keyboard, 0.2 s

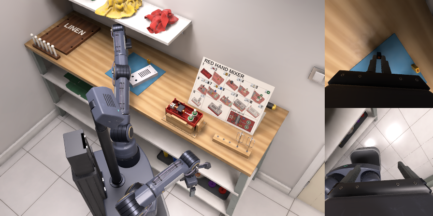R 89 1417 653, 0 100 0, 29 0 -96, 110. L -277 1433 1585, 8 99 7, 99 -8 8, 13. Base. Camera 1484, -2 79 62, 100 2 0

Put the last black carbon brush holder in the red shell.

L> d12 r7 s10 i7 l7 x5
